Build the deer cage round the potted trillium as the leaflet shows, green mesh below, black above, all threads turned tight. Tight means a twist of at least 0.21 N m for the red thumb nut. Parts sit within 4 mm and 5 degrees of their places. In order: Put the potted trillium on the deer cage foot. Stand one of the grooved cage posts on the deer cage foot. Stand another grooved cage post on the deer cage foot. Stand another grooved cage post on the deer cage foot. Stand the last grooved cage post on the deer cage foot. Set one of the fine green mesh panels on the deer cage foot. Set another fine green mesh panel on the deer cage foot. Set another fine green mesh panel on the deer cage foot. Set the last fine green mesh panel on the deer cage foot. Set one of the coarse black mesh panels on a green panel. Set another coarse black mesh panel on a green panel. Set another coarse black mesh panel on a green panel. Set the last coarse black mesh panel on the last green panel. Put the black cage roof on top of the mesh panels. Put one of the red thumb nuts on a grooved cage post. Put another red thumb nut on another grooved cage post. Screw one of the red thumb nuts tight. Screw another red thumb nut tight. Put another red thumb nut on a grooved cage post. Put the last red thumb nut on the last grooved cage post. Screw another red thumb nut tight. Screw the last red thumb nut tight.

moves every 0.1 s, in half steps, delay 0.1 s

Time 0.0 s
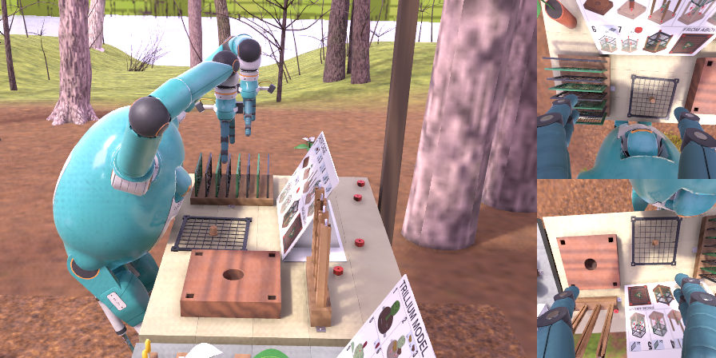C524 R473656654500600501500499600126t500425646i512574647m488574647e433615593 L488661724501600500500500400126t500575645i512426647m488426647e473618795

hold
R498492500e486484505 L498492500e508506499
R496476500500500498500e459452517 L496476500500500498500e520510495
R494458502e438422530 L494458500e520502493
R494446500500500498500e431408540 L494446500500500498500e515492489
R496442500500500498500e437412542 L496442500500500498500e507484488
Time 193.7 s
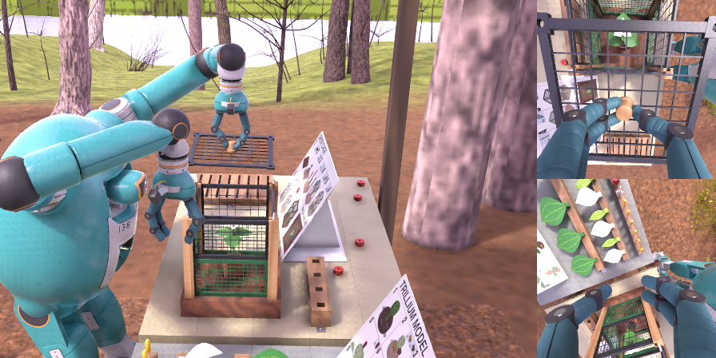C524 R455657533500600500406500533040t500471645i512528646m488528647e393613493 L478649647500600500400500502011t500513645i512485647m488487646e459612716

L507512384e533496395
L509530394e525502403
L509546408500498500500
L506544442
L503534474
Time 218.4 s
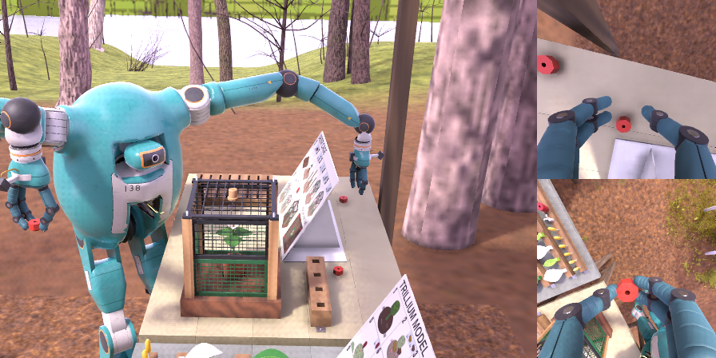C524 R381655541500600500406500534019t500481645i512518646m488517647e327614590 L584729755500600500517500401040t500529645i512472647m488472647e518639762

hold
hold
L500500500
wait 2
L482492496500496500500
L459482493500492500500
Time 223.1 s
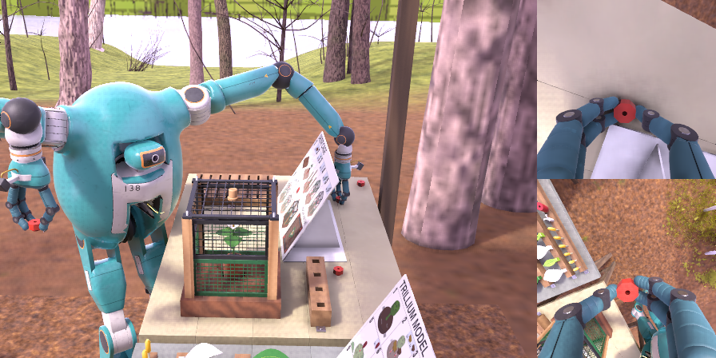C524 R381656541500600500406500534019t500481645i512518646m488517647e327614590 L568739752500600500532500405019t500518645i512481646m488483646e513634769

L501454496
L507438487
L513434470
L517432438
L519434408
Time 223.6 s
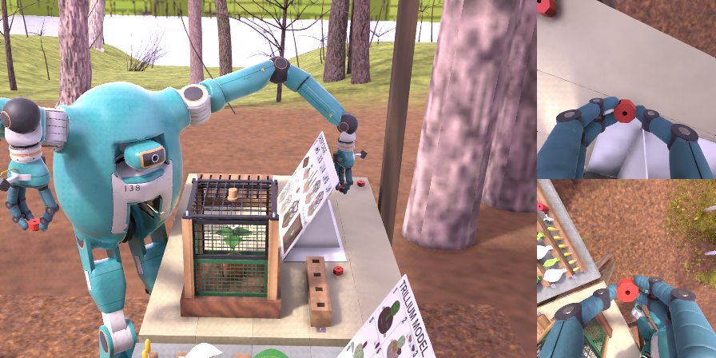C524 R381655541500600500406500534019t500481645i512518646m488517647e327614590 L570725747500600500532500405019t500518645i512481646m488483646e511630772

L519440391
L517448384
Re500498500 L515454384e530504436
L513458391e529498429
L512464412e520502444
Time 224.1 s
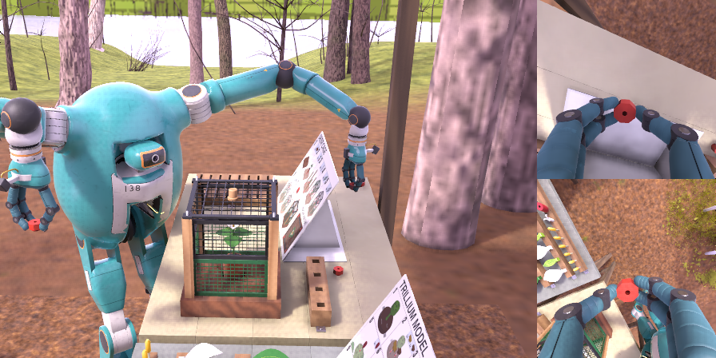C524 R381656541500600500406500534019t500481645i512518646m488517647e327614590 L575710717500600500532500405019t500518645i512481646m488483646e516631761

L509476441e513502459
L503490472
hold
L500500500
hold
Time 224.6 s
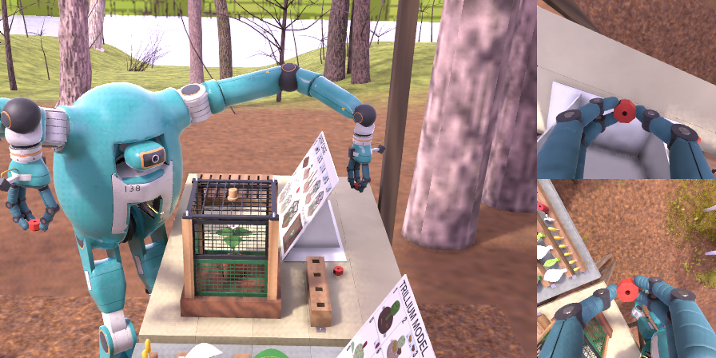C524 R381655541500600500406500534019t500481645i512518646m488517647e327614590 L576705706500600500532500405019t500518645i512481646m488483646e520631751

B500500498
B501499489
B502499476
B502499469
B502498473
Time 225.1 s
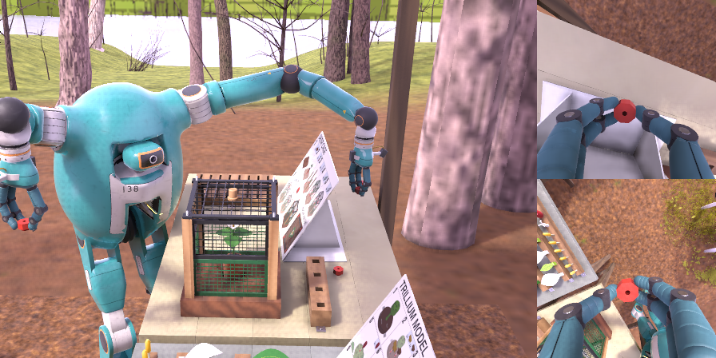C524 R373655541500600500408500539019t500481645i512518646m488517647e324614592 L576706697500600500527500404019t500518645i512481646m488483646e521631746

hold
hold
hold
hold
hold
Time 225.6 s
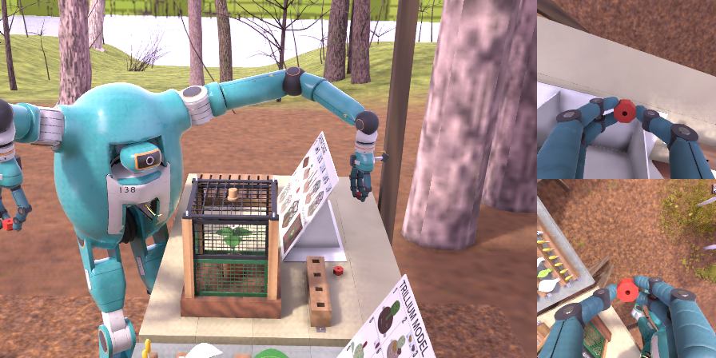C524 R367655541500600500409500542019t500481645i512518646m488517647e318614594 L576706690500600500524500403019t500518645i512481646m488483646e523631739

hold
R524498512500488500500 L498480490
R550494527500472500500 L495458478
R578490541500454500500 L487434463500494500500
R595492549500436500500 L478416452500488500500
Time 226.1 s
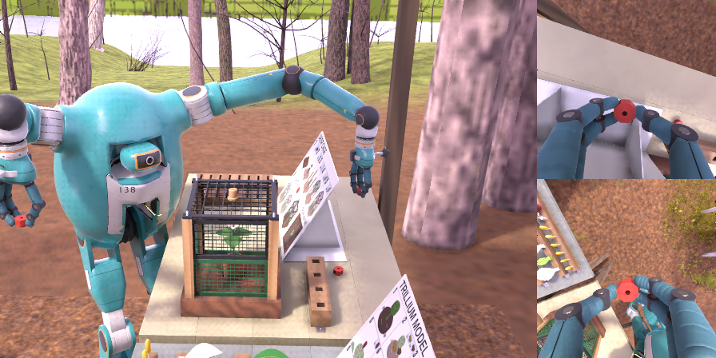C524 R375655545500600500404500528019t500481645i512518646m488517647e320613594 L575699686500600500525500403019t500518645i512481646m488483646e523630739

R605492556501422498500 L466406445500476500500
R607492557501414498500e562486492 L453408441502464501500
R607494557500408500500 L441414439502456501500
R605494558500406500500t500516494i500488496m500487495 L436420440500452500500
R605498558501404498500t500518492i500487495m500485494 L427426441500448500500
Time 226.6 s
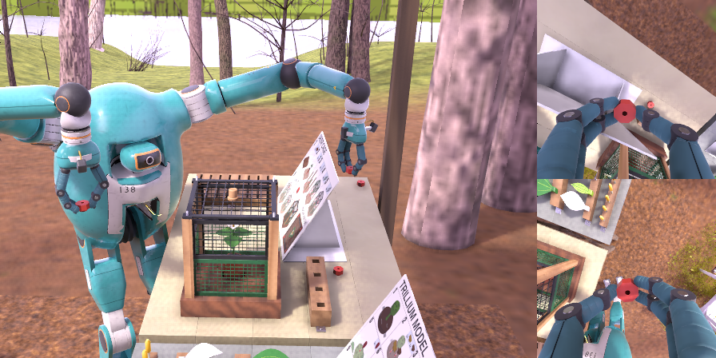C524 R404653560500600500413499451019t500481645i512518646m488517647e336610591 L562675671500600500553500415019t500518645i512481646m488483646e522623733

R607498557501404498500t500520491i500485494m500483493 L419432441502444501500e491468471
R607500557500408500500 L413440442500442503500e488466471
R607502557500412500500 L410448442500442503500
R605504558501420498500 L406456444502444501500
R604512557501430498500 L401466444500446500500
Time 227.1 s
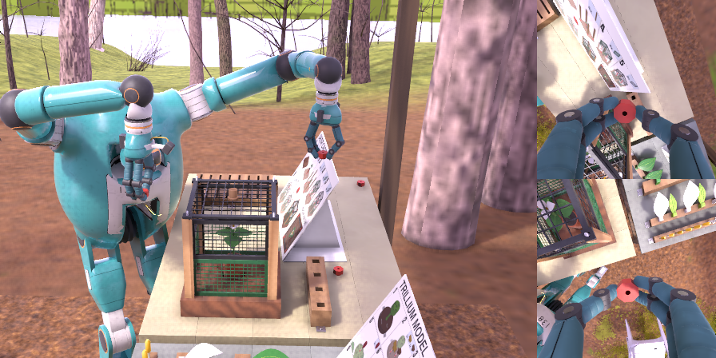C524 R433652576500600500482500402018t500482645i512518646m488517647e360611592 L539658654500600500589500454019t500518645i512481646m488483646e519615725

R590512548500450500500 L396476443499448502500
R570512538500470500500 L398486444500452503500
R541516522498486499500 L408500448502460501500e483480452
R516518509 L421514454500470500500e484482460
R504514501e498500499 L449522470499480502500
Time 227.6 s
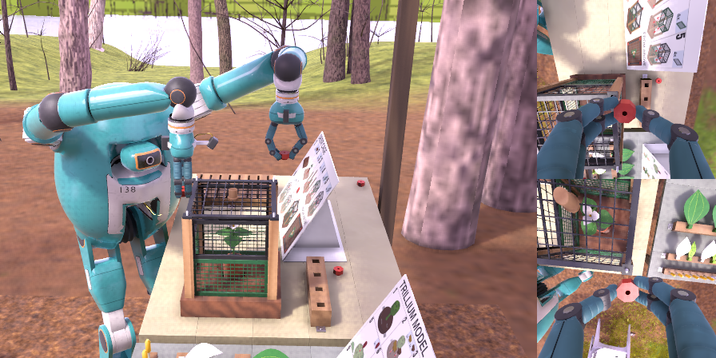C524 R452656587500600500516500401018t500482645i512518646m488517647e380614597 L513654639501600500600499495019t500518645i512481646m488483646e515609713

R500508500 L479524487499490502500
R502500501 L496516499499496502500
R502502501 L500512500
L500508500
hold
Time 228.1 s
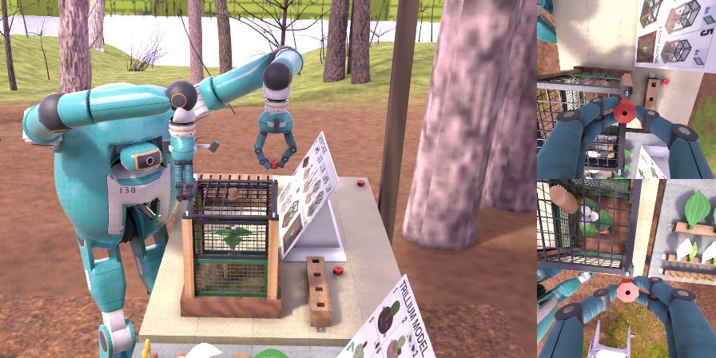C524 R453658587500600500516500401018t500482645i512518646m488517647e380614597 L508659636500600500600500503019t500518645i512481646m488483646e514608710

hold
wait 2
R504516501t500524488i500481492m500479491 L502514507t500477489i500520492m500519492
R509532502t500526487i500480492m500478490 L502530513t500475488i500521491m500520491
R509536502i500479492 L502532513m500521491
R507528501m500477490 L501526508
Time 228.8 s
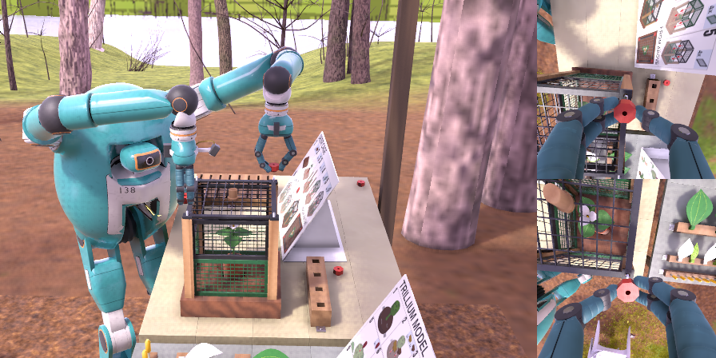C524 R453662587500600500516500401018t500482645i512518646m488517647e381616597 L508662638500600500600500502018t500518645i512482646m488483646e515610711

R502520501 L502518501
R497514500500494500500 L501512498500494500500
R497508497501462498500 L501508498500462500500
R498506499502426501500 L500506500500426500500
R500506500502410501500 L499506502502410501500
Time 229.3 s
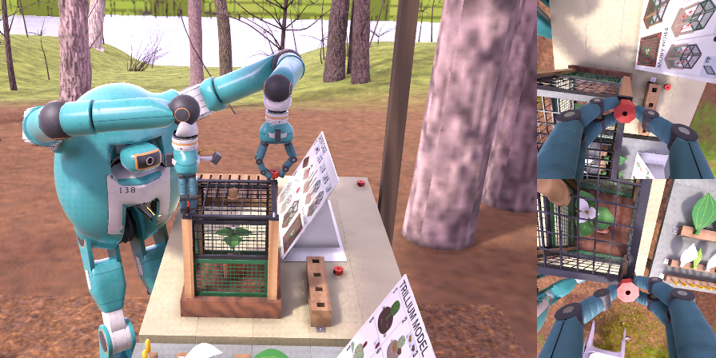C524 R454666587500600500528500404018t500482645i512517646m488516647e380619595 L508667639500600500599500515018t500518645i512482646m488484646e516611712

R501502498500410500500 L500502503502408501500e493486502
R501502498500410500500 L500500503501410498500
R500502500500414500500 L500502503501416498500
R500506500502448501500 L500506503500448500500
R501500498500482500500 L500500500
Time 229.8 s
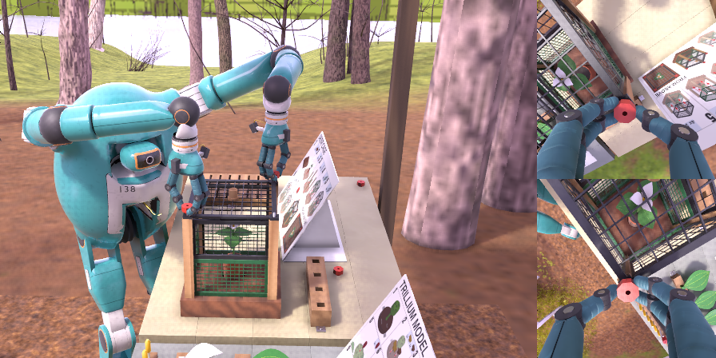C524 R454668587500600500590500457018t500482645i512517646m488516647e381622595 L508668639500600500555500583018t500518645i512482646m488483646e515608713

L500498500500498500500
hold
R500498500500508500500t500524488i500481492m500479491 L500500500500508500500t500476489i500520493m500519492
R500502500500548500500t500522490i500483493m500481492 L500504500500548500500t500479491i500517494m500517494
R500506503500592500500t500520492i500485494m500483493 L501508498500592500500t500481492i500516494m500515494
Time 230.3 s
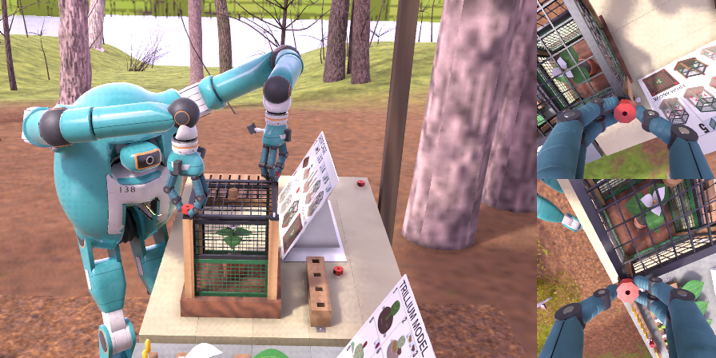C524 R454668587500600500593499462018t500482645i512517646m488516646e381622594 L508668639500600500550500587018t500518645i512482646m488483646e515608713

R500506503500612500500t500518493i500486495m500484494e500488503 L501506498500612500500t500483493i500515495m500514495
R500506503502614501500t500517493i500487495m500485494 L501504498500614500500t500483493i500514495e505512497
R500506500502614501500 L500504497500616500500t500484493i500513495m500513495
R502506501500614500500t500517494i500488496m500486495 L500504497500616500500t500485494
R502506501500614500500t500516494 L500504497500616500500i500513496m500512496e503506500
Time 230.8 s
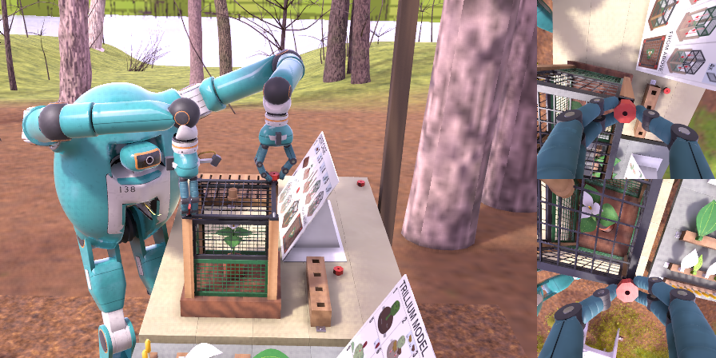C524 R454668587500600500519500402018t500481645i512517646m488516646e381619595 L508668639500600500600500505019t500518645i512482646m488483646e517612712

R502504501500616500500m500487495 L498504499500616500500i500512496
R503506500500614500500i500489496 L498504499500614500500
R503506500500614500500e501484508 L500504500500616500500t500485495
R502506501500614500500 L500504500498616499500
R503506500500616500500 L497504500497616500500m500511496
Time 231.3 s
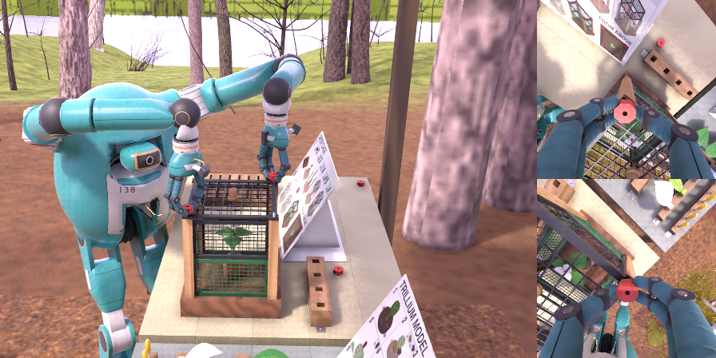C524 R454668587500600500422500438019t500481645i512517646m488516646e381616597 L508668638500600500550500413019t500518645i512482646m488483646e518615711

R501506498500616500500 L499504502500614500500
R501504498500616500500 L499504502500616500500e503506500
R501506498500614500500 L499504502500616500500
R501506498500614500500e502484510 L499504502500616500500
R501504498500616500500 L500506503500616500500
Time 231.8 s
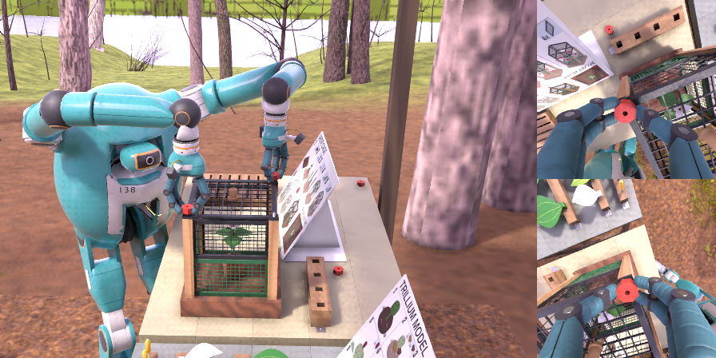C524 R455668587500600500409500541019t500481645i512517646m488516646e381612599 L507668639500600500445500416019t500518645i512482646m488483646e519618711

R501504498500616500500 L500504503500616500500
R498506499499614502500 L500504503500614500500e504512501
R498506499499614502500 L500506503499614502500
R500504500498614499500 L502506501499616502500e503508503
R500506500498616499500 L502504501500616500500
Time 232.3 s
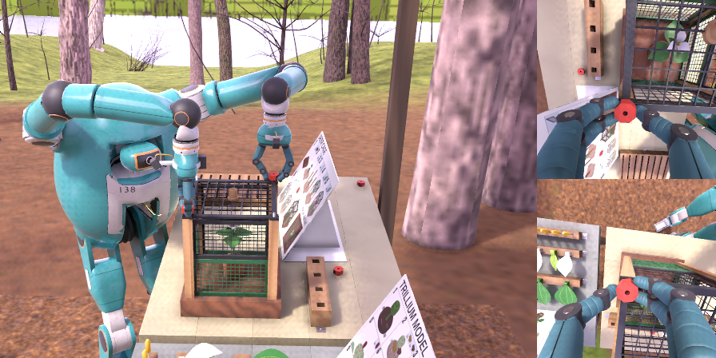C524 R455668586500600500494500600019t500481645i512517646m488516646e382608602 L507668639500600500401500510019t500518645i512482646m488483646e520621711

R498506499500614500500e504480517 L502504501500614500500
R498504499500614500500 L502506501500616500500
R500504500500614500500 L503506500500616500500
R499504502500606500500 L503504500500608500500e503508500
R500504500500566500500 L503506500500568500500
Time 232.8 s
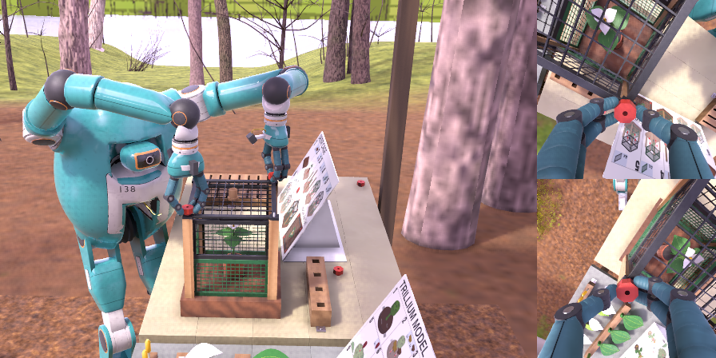C524 R454668586500600500586500551019t500481645i512517646m488516646e383602606 L508668639500600500464500593019t500518645i512482646m488483646e521624711

R500504500500524500500
L500504500
hold
Rt500512496i500492498m500491497 Lt500489495i500509497m500508497
R499500502500500500500t500504499i500497499m500497499 L499502502500502500500t500496499i500503499m500503499
R497498500500502500500t500499500i500501500m500501500 L499498502t500501500i500499500m500499500
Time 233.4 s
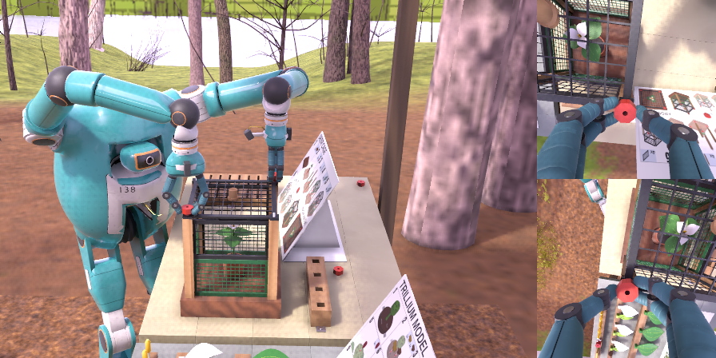C524 R454668586500600500597500523019t500481645i512517646m488517646e383601607 L508668639500600500494500600019t500518645i512482646m488483646e521624711

R497498500500500500500t500498500i500502500m500502500 Lt500502500i500498500m500498500
R500498500500496500500t500497500i500503500m500503500 L500498500500496500500t500503500i500497500m500497500
R500498500500490500500t500496500i500504500m500504500 L498498499500492500500t500504500i500496500m500496500
R500500500502480501500t500493500i500508500m500509500 L498500499500480500500t500507500i500493500m500492500
R500502500502442501500t500495500i500506500m500507500 L498502499502442501500
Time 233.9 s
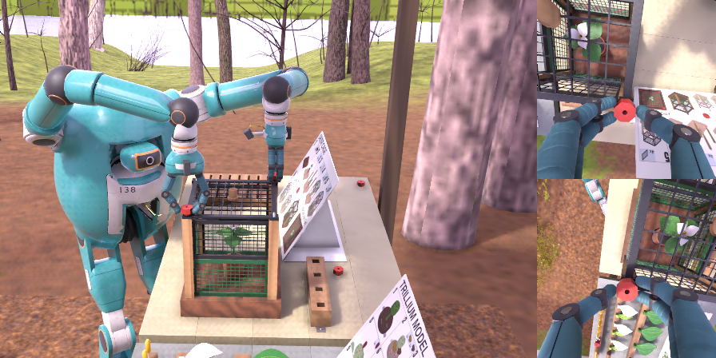C524 R454667587501600500597499525026t500477646i512521646m488520647e382601607 L508668639500600500492500600027t500522645i512478646m488479646e521624711

R501504498500404500500 L498502499502402501500i500497500m500496500
R503502497500386500500 L498500499500386500500t500502500e496486502
R501502498500382503500 L498500499500384500500
R503500500500382500500 L498500499502382501500
R503502500500384500500 L501502498502382501500
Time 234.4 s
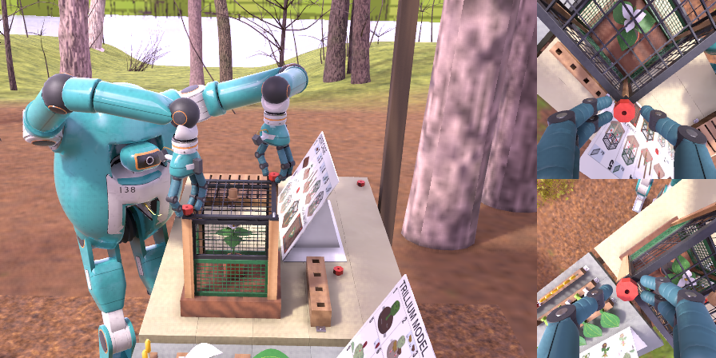C524 R454668586500600500544500590037t500472646i512527646m488527647e382605603 L507668639500600500419500559038t500528645i512473646m488473646e520621711

R503502500502384501500e499514492 L500502497501382498500e494486500
R503500500502382501500 L500500497501384498500
R502500501500382500500 L501498498500382500500
R502502501500382500500 L501500498500382500500
R502502501500382500500 L501502498502382501500e494486500
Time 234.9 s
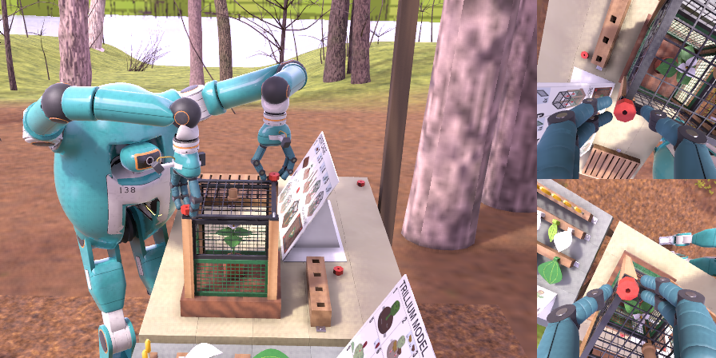C524 R455668586500600500439500579038t500472646i512527646m488527647e381610600 L507668639500600500412500453038t500528645i512473646m488473646e519619711

R502502501502384501500 L501502498502382501500
R500500503502382501500 L503500500500382500500
R500502503500382500500 L503502500500384500500
R500500503500382500500 L503498500500382500500
R499500502500382500500 L502500501503382500500e494486500
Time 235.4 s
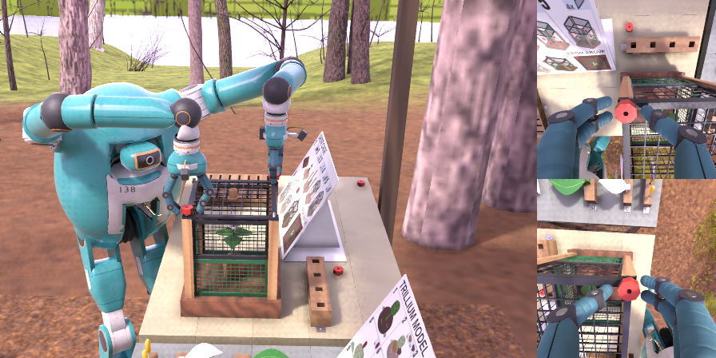C524 R455668587500600500402500479038t500472646i512527646m488527647e381615598 L508668638500600500504500400038t500528645i512473646m488473646e518616712

R499502502502384501500e498508496 L502502501503382500500
R499500502502382501500 L502500501500382500500
R499498502500382500500 L502498501500384500500
R499502502500382500500 L502500501502382501500e493484502
R498502499500384500500 L500500500500382500500
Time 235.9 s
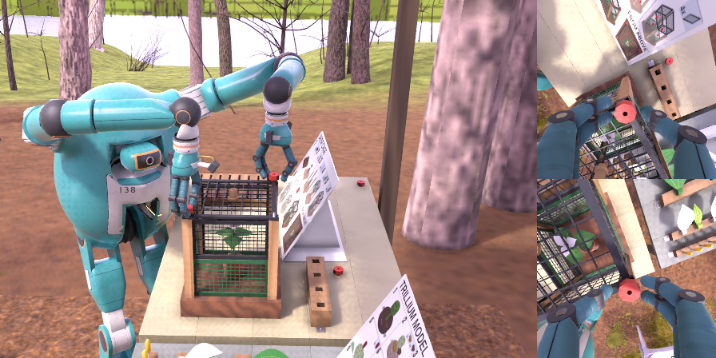C524 R455668587500600500477500403038t500472646i512527646m488527647e381618596 L508668639500600500592500461038t500528645i512473646m488473646e517613712

R497500500502382501500t500505500i500496500m500496500 L500500503500382500500t500496500i500504500m500503500
R497498500502382501500t500511500i500489500m500488500 L499500504502382501500t500488500i500511500m500511500
R500502500500388500500t500511500i500489500 L499500502502390501500i500511500
R500502497500426500500t500504499i500497500m500496499 L500502500501426498500t500498499i500502500m500501500
R498500499500464500500t500509496i500495498m500494497 L500500500501464498500t500495497i500503498m500504498
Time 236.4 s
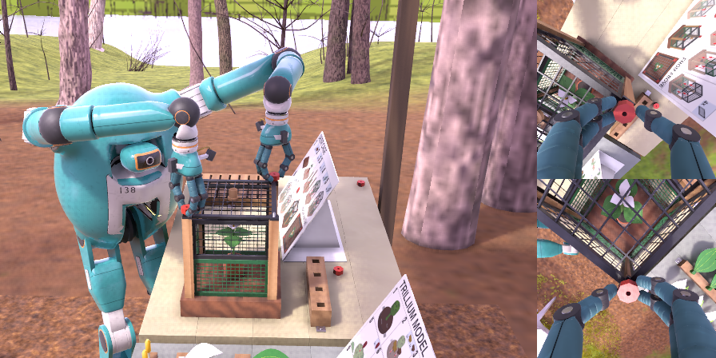C524 R454668587500600500576500435023t500480646i512520647m488520647e380622594 L508668639500600500577500564023t500520646i512480646m488479647e516610713

R500500500500490500500t500515493i500491496m500491496 L500500500500490500500t500489495i500506497m500509496
R502500501500512500500i500489496m500490496 L500500500499510502500t500486494i500509496m500512496
R502500501500554500500t500515494i500489496m500488496e502488507 L500500500500552500500t500487495e500500500
R502498501500594500500t500512496i500491497m500490497 L501500498500592500500t500487495i500508497m500513496
R502498501500610500500t500510497i500493498m500492498 L501500498500610500500t500490497i500506499m500511497
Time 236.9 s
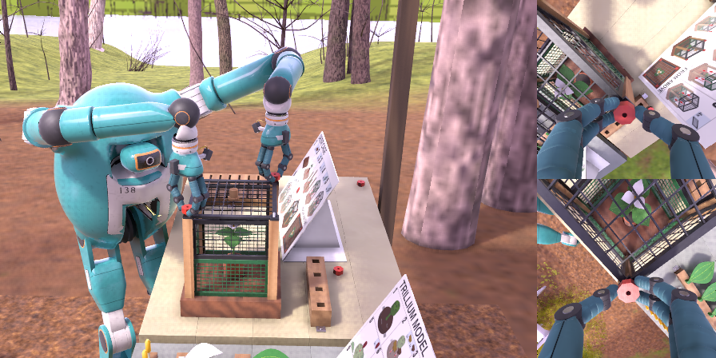C524 R454668587500600500575500434020t500482645i512519646m488519646e380621594 L508668639500600500578500563020t500518644i512483645m488480646e516610713

R502500501500612500500i500492498 L501500498500612500500t500491497i500505499m500510497
R502500501498614499500t500512495i500491497m500490497 L500500497500612500500t500490497i500506499m500511497e503506497
R503500500498616499500t500514494i500489496m500489496 L500500497499612502500t500488496i500508498m500512497
R501500498500614500500t500515494m500488496e502484507 L498500499499612502500t500487495i500508497m500513496
R503498500500614500500 L498500499498614499500t500486495i500509497
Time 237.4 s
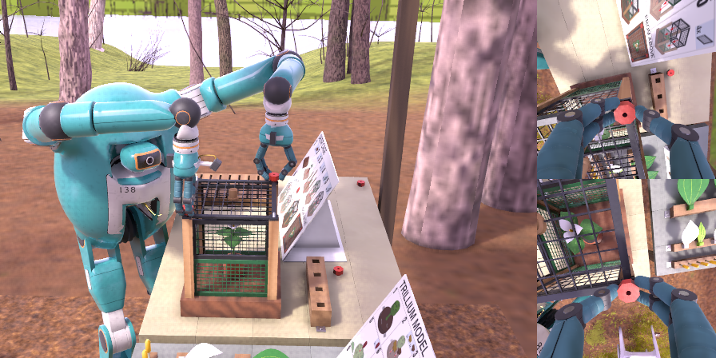C524 R455668587500600500477500403020t500482645i512519646m488519646e381619596 L508668639500600500593500463020t500518645i512483645m488480646e517613712

R501498498498616499500 L498500499498614499500m500513496
R501498498498616499500 L497500500500612500500e503508497
R501500498500616500500 L497500500500612500500
R501500498500614500500 L497500500500612500500
R498498499498614499500t500512495i500490497m500489497 L497500500499612502500
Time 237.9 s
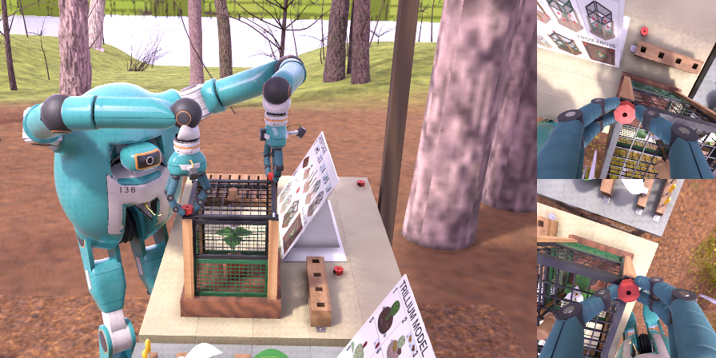C524 R455668587500600500403500476019t500482645i512519646m488519646e382615598 L508668638500600500512500401019t500518645i512484645m488480646e518616711

R498498499498614499500t500514494i500489496m500488496e498480509 L497500500499612502500e503506500
R498500499498614499500 L497500503498614499500
R498498499498614499500 L497500503498612499500
R498498499500616500500 L499500502500612500500
R498500499500614500500 L499502502499612502500e503508500
